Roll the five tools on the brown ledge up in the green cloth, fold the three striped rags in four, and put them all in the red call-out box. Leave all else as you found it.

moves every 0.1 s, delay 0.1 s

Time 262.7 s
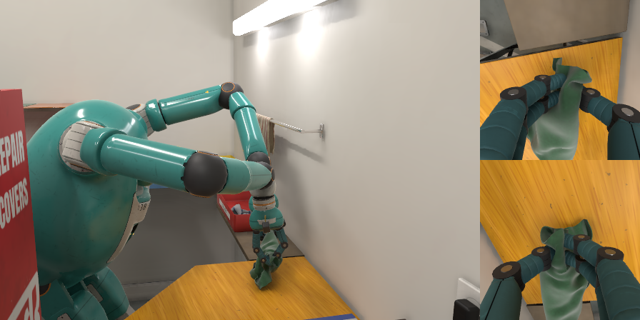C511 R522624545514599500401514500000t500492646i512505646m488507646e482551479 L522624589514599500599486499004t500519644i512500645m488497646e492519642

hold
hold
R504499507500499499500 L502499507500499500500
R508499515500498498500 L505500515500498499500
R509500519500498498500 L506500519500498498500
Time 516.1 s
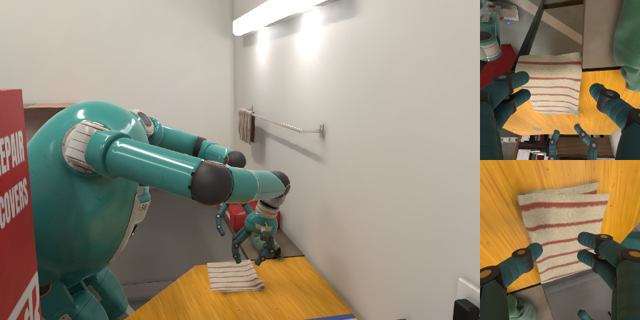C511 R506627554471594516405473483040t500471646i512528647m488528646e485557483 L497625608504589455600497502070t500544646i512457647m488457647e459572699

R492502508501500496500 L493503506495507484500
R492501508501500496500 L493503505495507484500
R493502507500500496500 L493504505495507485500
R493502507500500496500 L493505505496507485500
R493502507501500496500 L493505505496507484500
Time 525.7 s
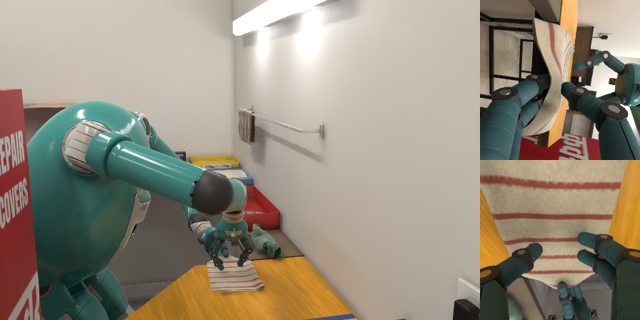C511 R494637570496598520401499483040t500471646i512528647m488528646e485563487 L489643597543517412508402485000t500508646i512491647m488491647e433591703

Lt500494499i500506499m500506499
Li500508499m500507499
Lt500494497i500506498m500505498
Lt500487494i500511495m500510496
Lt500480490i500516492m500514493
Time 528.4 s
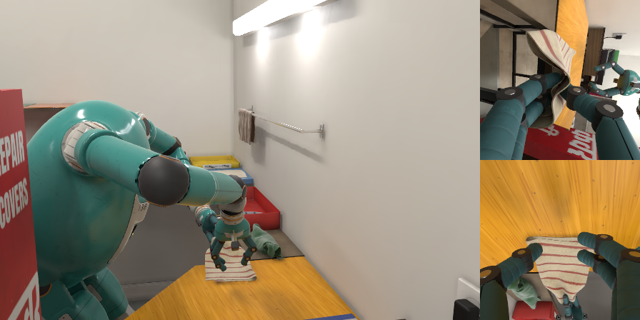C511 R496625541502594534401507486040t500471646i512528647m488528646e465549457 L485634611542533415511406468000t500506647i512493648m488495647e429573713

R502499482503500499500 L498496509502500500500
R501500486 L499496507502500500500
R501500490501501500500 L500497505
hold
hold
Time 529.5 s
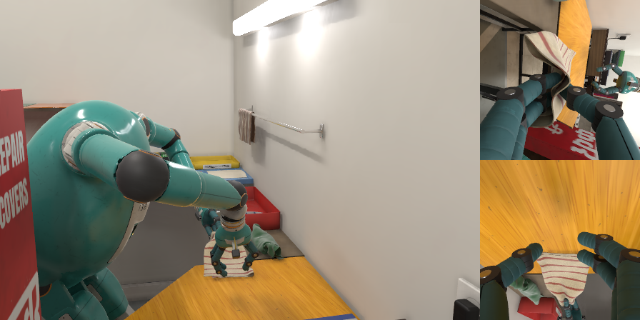C511 R497624533503592538401508486040t500471646i512528647m488528646e457546451 L484632617542537417511407464000t500506647i512493648m488495647e428566716

L499497507503500501500t500479489
L500494501504500501500
L502490495506500501500
L503487489506500501500
L504485485506500501500
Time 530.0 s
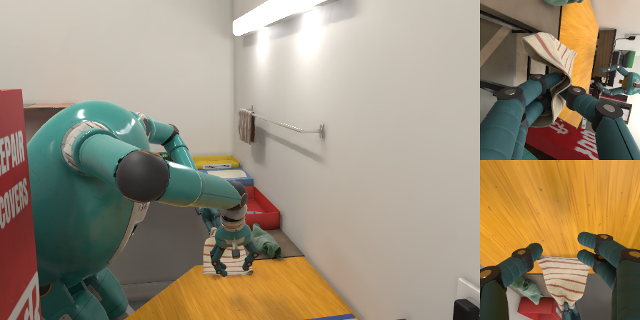C511 R497624533503592538401508486040t500471646i512528647m488528646e457546451 L485629618541545421513411456000t500506647i512493648m488495647e427562717

L504485483506500501500
L504485483506500501500e502515495
L504488485506500501500e508513494
L504492487506500501500
L503496488506500501500
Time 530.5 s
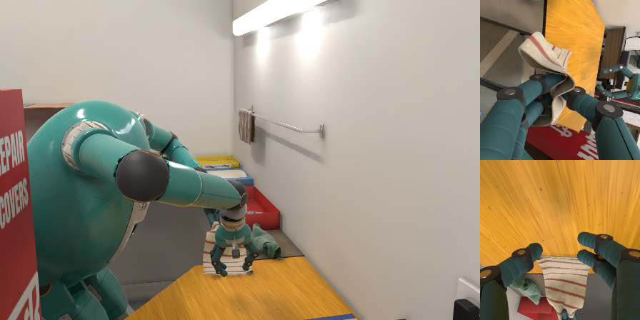C511 R497625533503592538401508486040t500471646i512528647m488528646e457546451 L487622609540555427514417446000t500506647i512493648m488495647e427570715

L502495489506500501500
L502497490506500501500
L502497490506501501500
L502497490506501501500
L502497490506500501500
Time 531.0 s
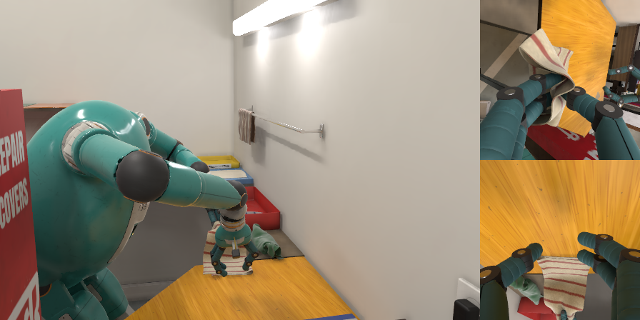C511 R497624533503592538401508486040t500471646i512528647m488528646e457546451 L488620604539563433516424437000t500506647i512493648m488495647e433577711

L502498491506500501500
L502498491506500502500
L502497491506500502500
L501497491507500501500
L501499492507500501500
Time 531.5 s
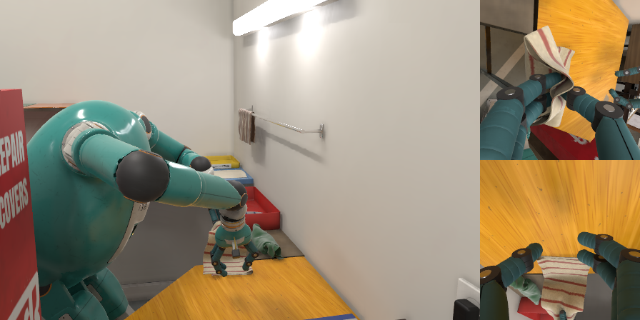C511 R497624533503592538401508486040t500471646i512528647m488528646e457546451 L489619599538572441518432429000t500506647i512493648m488495647e442582705

L501499493506500501500
L502499493506500501500
L502499492506501501500
L502499493506501501500
L501499493507500501500
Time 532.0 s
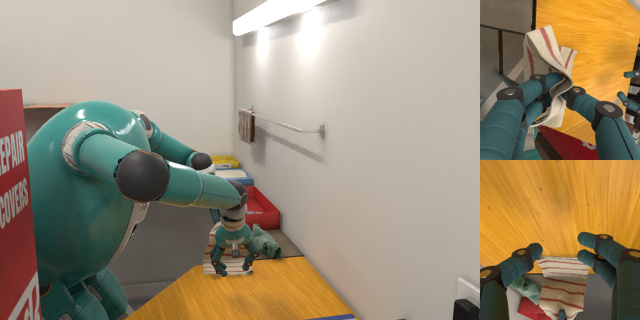C511 R497624533503592538401508486040t500471646i512528647m488528646e457546451 L490618595536578450518441421000t500506647i512493648m488495647e452585697

L500499493507500501500
L501499494506500501500
L501500494506500502500
L501501494506500501500
L501501494506500501500
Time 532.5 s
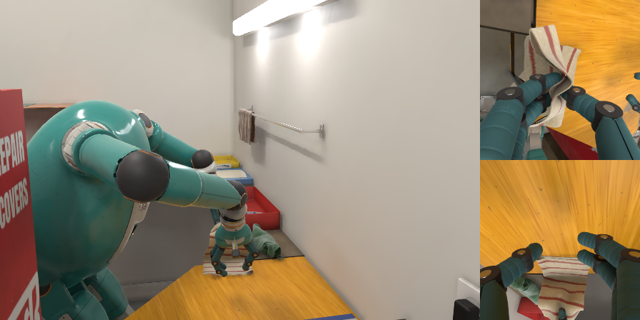C511 R497624533503592538401508486040t500471646i512528647m488528646e457546451 L491618592534585459520451415000t500506647i512493648m488495647e461586689

L501501494506500501500
L501501494507500501500
L500501495506500501500
hold
L500500499501500500500
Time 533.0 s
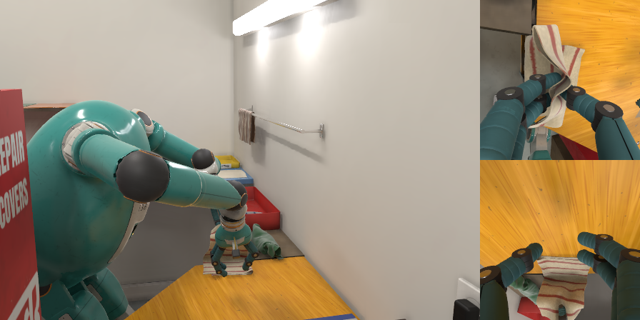C511 R497624533503592538401508486040t500471646i512528647m488528646e457546451 L491619589533589469521461410000t500505647i512493648m488495647e468586680

L500500500
hold
hold
L500501498503500501500
L500503496506501501500
L501503494506501501500
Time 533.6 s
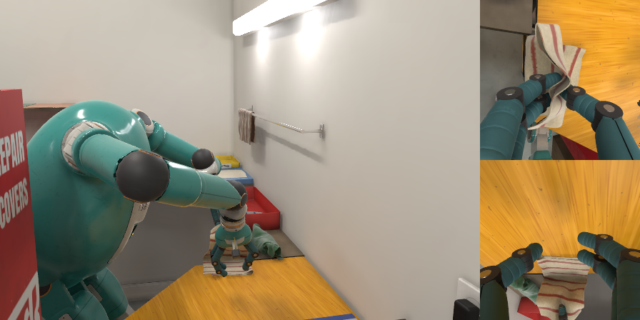C511 R497624533503592538401508486040t500471646i512528647m488528646e457546451 L491619589533590471521463410000t500505647i512493648m488495647e470586678

L501502495506500501500
L500503495506500501500
L500503495506500501500
L500503495506500501500
L500503495507500501500
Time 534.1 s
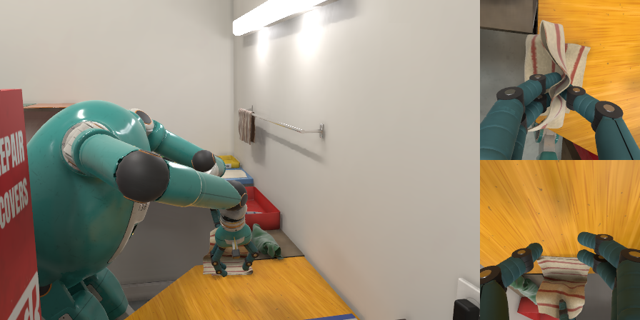C511 R497624533503592538401508486040t500471646i512528647m488528646e457546451 L491621586531593481521474406000t500505647i512493648m488495647e475586669

L500504495507500501500e510493485
L500504495506500501500e511490487
L501504496506500501500e510490487
L500504496506500501500e510491486
L500503496506500501500e510490486
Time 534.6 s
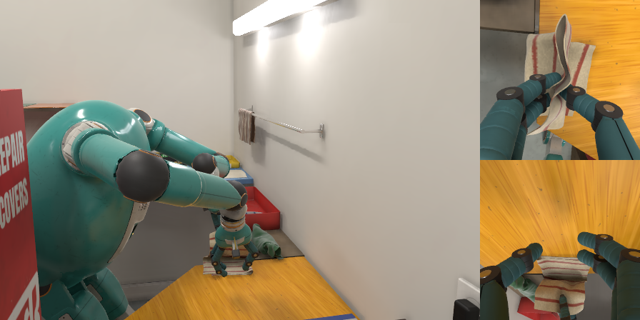C511 R497624533503592538401508486040t500471646i512528647m488528646e457546451 L491623584529595492521486403000t500505647i512493648m488495647e480582661

L500504496506500501500e509490486
L500503496506500501500e508490486
L501503496506500501500e508490486
L500504496506500501500e508491485
L500504497506500501500e507491486
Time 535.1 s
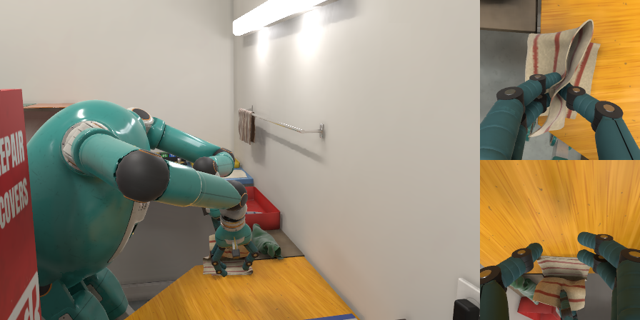C511 R497624533503592538401508486040t500471646i512528647m488528646e457546451 L491625582527596503522497402000t500505647i512493648m488495647e485577653

L500504497506500501500e506491485
L500504496506500501500e505491485
L500504496506500502500e505491485
L500504497506500502500e505491485
L500504497506500501500e504492485
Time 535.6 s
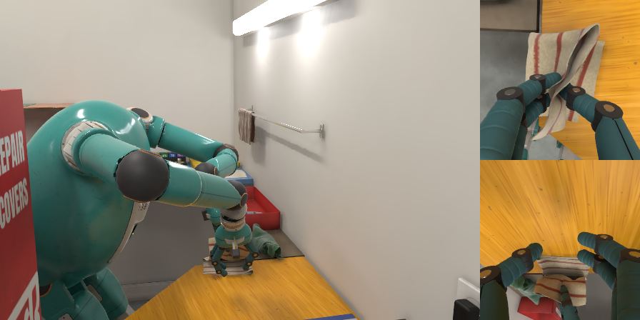C511 R497624533503592538401508486040t500471646i512528647m488528646e457546451 L491627580525596514522509403000t500505647i512493648m488495647e488572645

L500504496506500501500e503492484
L500505497506500501500e503492484
L500505497506500501500e503492484
L500505497506500501500e502493484
L501505497506501501500e501493484
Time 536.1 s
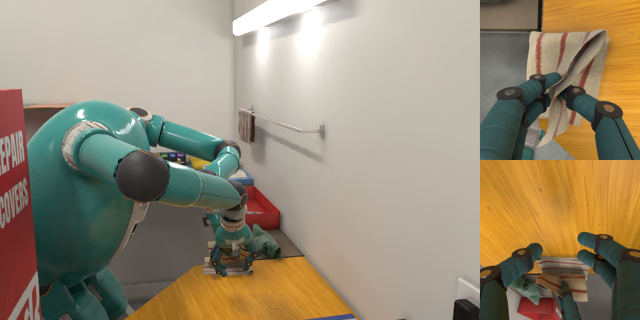C511 R497625533503592538401508486040t500471646i512528647m488528646e457546451 L491630579523594526521521405000t500505647i512493648m488495647e490568637

L500506497506501501500e501494484
L500505497506500501500e501494483
Re501497500 L499505497506500501500e500494483
L500505498506500501500e499494484
L500505498505500501500e499495485
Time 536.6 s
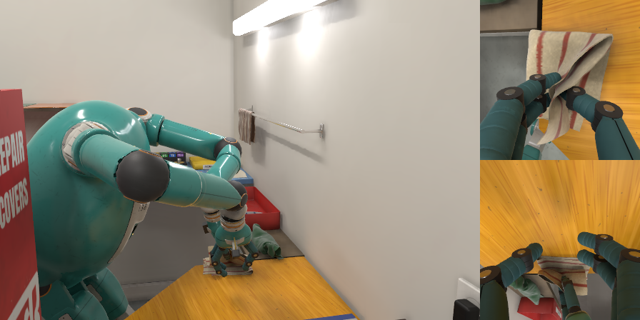C511 R497624533503592538401508487040t500471646i512528647m488528646e457546451 L491633577521591536520532408000t500505647i512493648m488495647e491564628

L500505498505500501500e499495486
L500504499504500500500e499495488
L500502499502500500500e499494491
L500501499501500500500
hold
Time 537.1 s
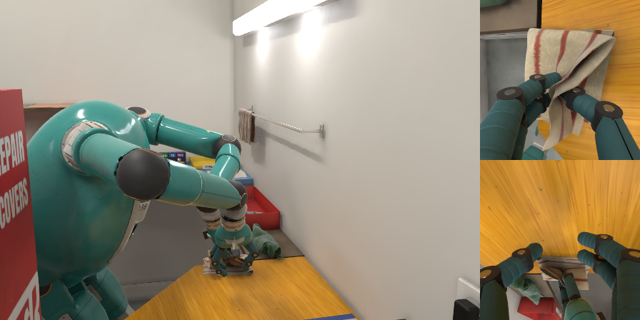C511 R497624533503592538401508487040t500471646i512528647m488528646e457545452 L491635577520588544520540411000t500505647i512493648m488495647e490561621

hold
hold
hold
hold
hold
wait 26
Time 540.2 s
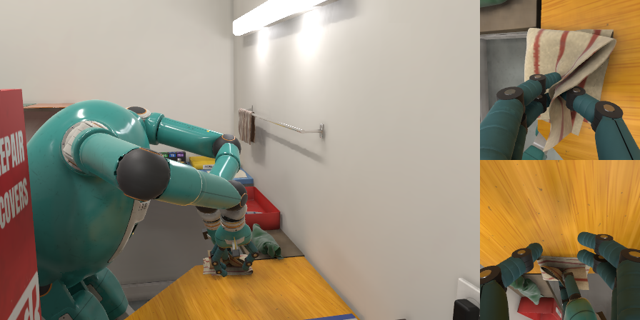C511 R497624533503592538401508486040t500471646i512528647m488528646e457545452 L491635577520588544520540411000t500505647i512493648m488495647e490561621

hold
hold
L500498502499500500500e502495502
L500495503498500500500e504489504
L500492504497500499500e505486507
L500491505496500499500e504487511
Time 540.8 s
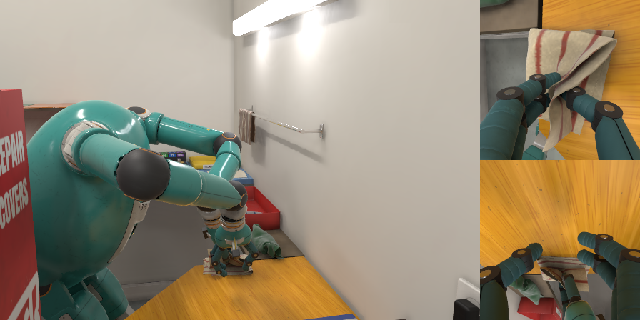C511 R497624533503592538401508486040t500471646i512528647m488528646e458546451 L491634577520588542520539410000t500505647i512493648m488495647e491559622

L500490507495500500500e504488516
L499490508494499500500
L499492508494499499500
L499493508494500499500
L499494510494500499500
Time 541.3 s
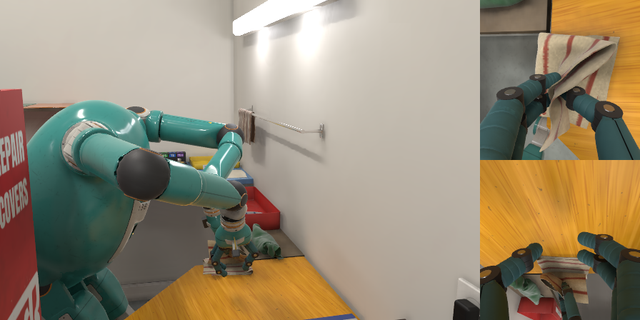C511 R497624533503592538401508486040t500471646i512528647m488528646e458546452 L491629581522592534521529407000t500505647i512493648m488495647e493553630

L499494512494500499500
L499495511494500499500
L498497510494500499500
L499500507495500500500
L500504503
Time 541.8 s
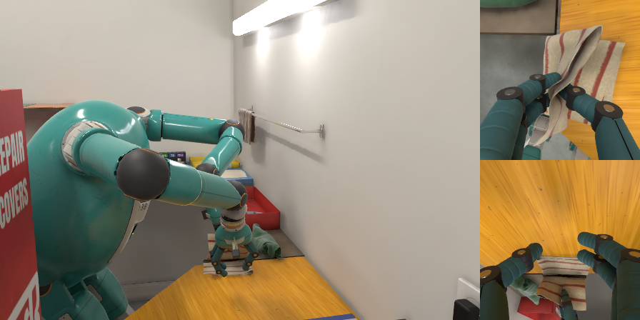C511 R497624533503592538401508486040t500471646i512528647m488528646e457545452 L490626586524594523521518404000t500505647i512493648m488495647e493551642

L500508499502500500500
L500511496505500500500
L501509494506500501500
L501506493506500501500
L502503492506500501500
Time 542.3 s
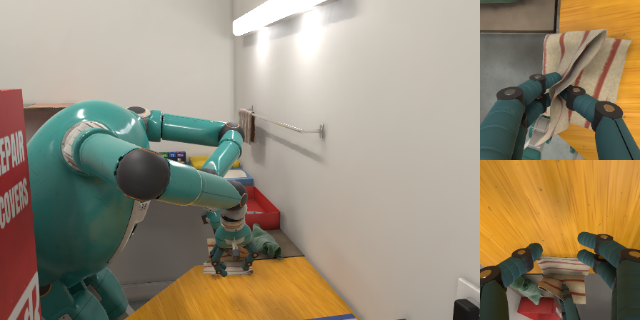C511 R497624533503592538401508487040t500471646i512528647m488528646e457545452 L490630586523594525521520404000t500505647i512493648m488495647e493553639

L502502491506500501500
L502502491506500501500
L501503491506500501500
L501504492506500501500
L501504493506500501500
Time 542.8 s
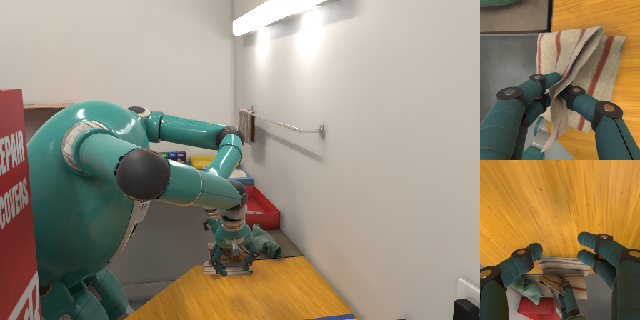C511 R497624533503592538401508486040t500471646i512528647m488528646e458545452 L491632581521591537521533408000t500505647i512493648m488495647e492555628

L501504494506500501500
L501505494506500500500
L501506494506500501500
L501506494506500501500
L501506494506501501500e494501480
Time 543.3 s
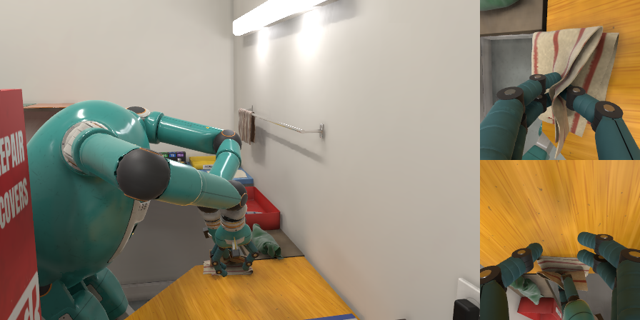C511 R497624533503592538401508486040t500471646i512528647m488528646e458545452 L491635578519586547520544412000t500505647i512493648m488495647e490557619

L501505494506501501500e494498479
L501504494505500501500e494498481
L500504495505500501500e494499483
L501503496504500500500
L500503497502500500500
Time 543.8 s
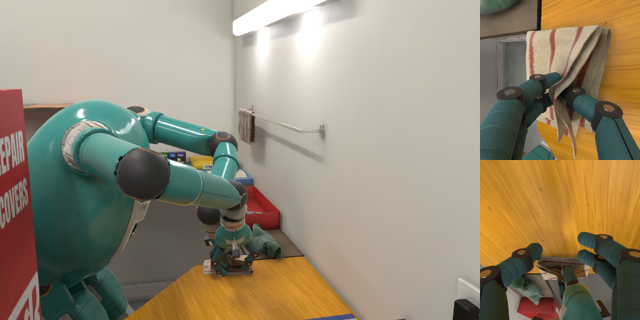C511 R497624533503592538401508486040t500471646i512528647m488528646e458545452 L492637575517581556519553418000t500505647i512493648m488495647e487557608

L500502499501500500500
hold
hold
hold
L501499500t500480489m500515493
L500499500499500500500t500488493i500511494m500509495
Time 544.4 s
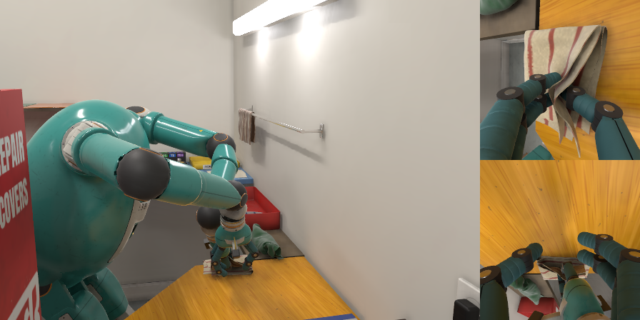C511 R497624533503592538401508486040t500471646i512528647m488528646e457545452 L492638574517579558519555419000t500505647i512493648m488495647e486558606

L500498500t500502497i500498497m500497498
L500498501499500500500t500513499i500490498m500489499
L500498501499500500500t500514500i500488499m500487500
L500499500499500500500t500512501m500489501
L500499500499500500500t500505500i500496500m500495500
